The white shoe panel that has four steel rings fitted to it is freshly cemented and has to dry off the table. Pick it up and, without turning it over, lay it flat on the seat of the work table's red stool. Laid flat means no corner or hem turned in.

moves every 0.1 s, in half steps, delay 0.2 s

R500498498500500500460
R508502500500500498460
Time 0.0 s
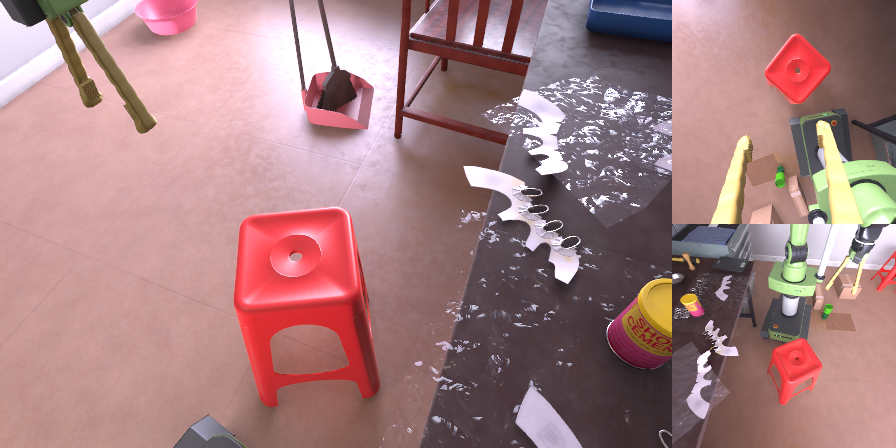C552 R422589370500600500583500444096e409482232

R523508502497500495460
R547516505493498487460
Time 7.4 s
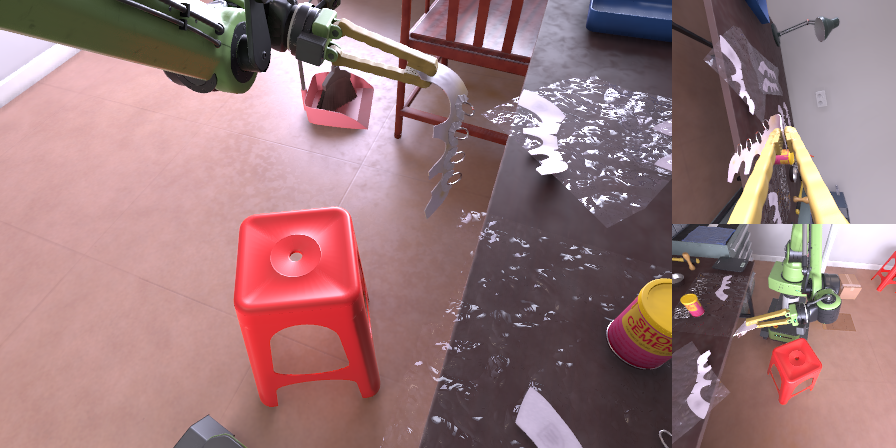C552 R527588384593524473523403493001e427496290

hold
hold
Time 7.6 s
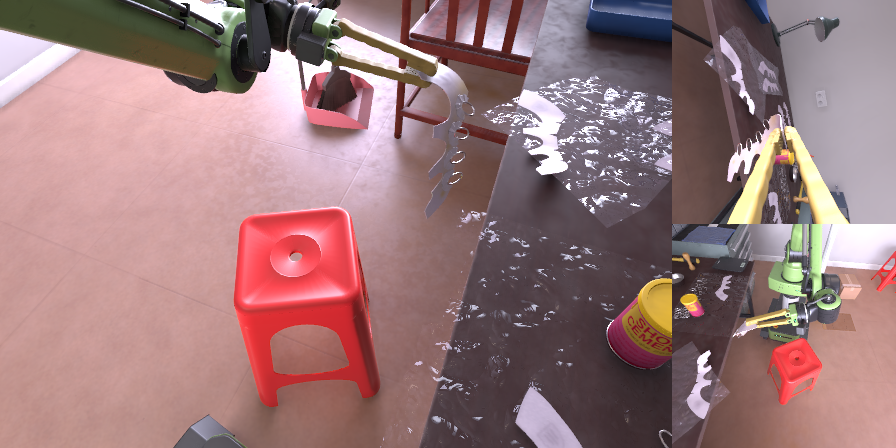C552 R527588383593524473523403493001e427496290

hold
R487512499500498500500
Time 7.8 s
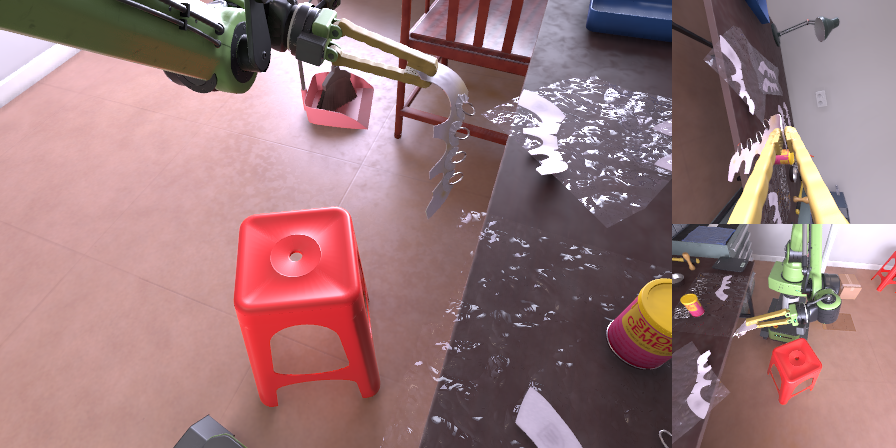C552 R527588384593524473523403493001e427496290

R474528502500496500500
R458550504500492500500
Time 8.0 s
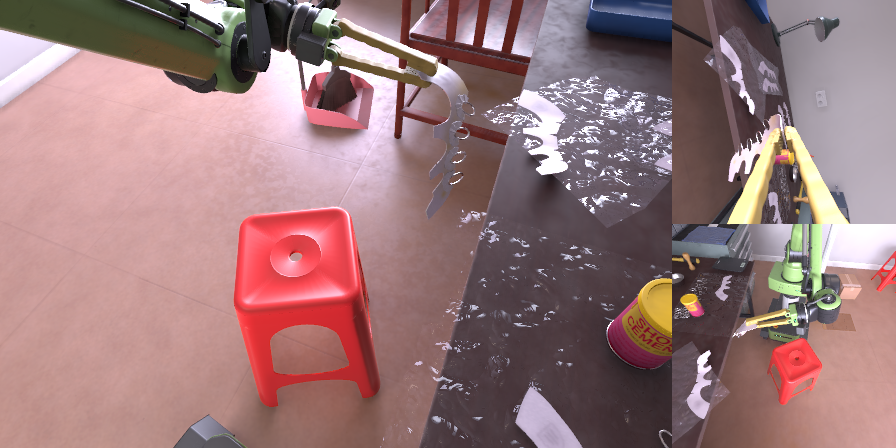C552 R526590383593524473523403493001e427496291

R448568505500488500500
R439580505500488500500
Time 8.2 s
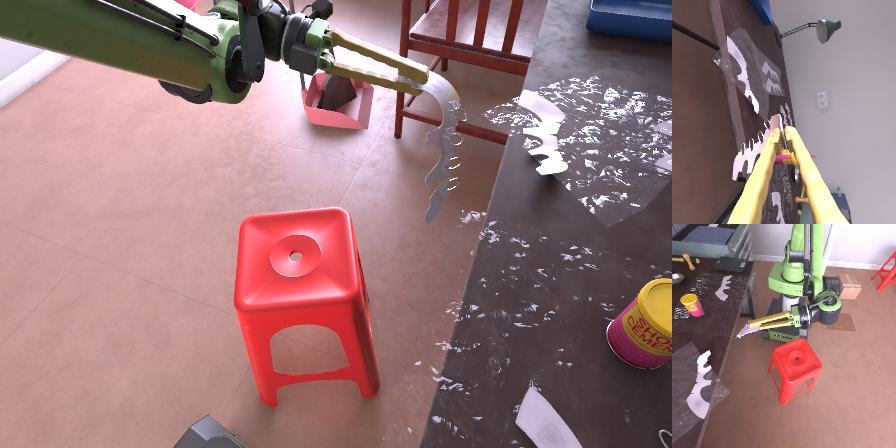C552 R522595384594524476523403494001e426497293

R434584506500488500500
R434586506500488502500
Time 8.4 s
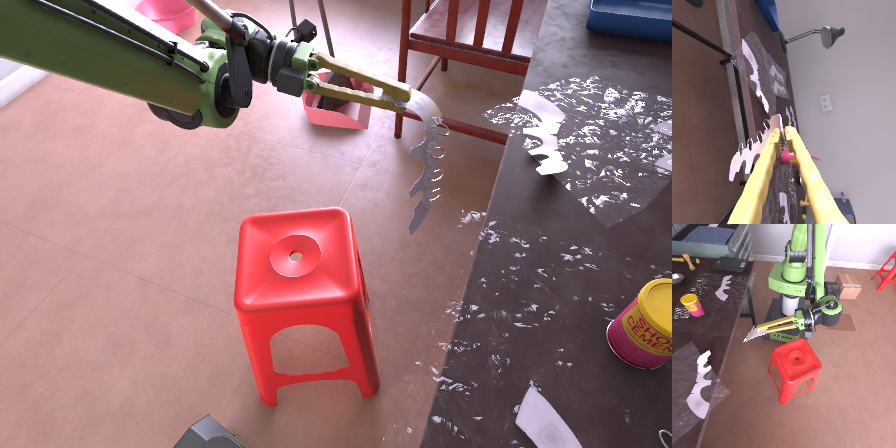C552 R516604385595524481523403495001e425499297

R434586506500486502500
R434588508500486502500
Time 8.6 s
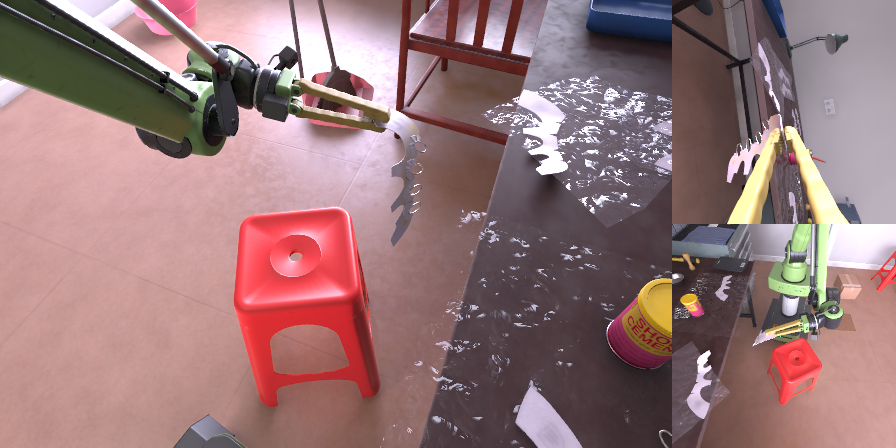C552 R508613386596523485523403496001e423502302

R432588507500488502500
R434586506499488502500
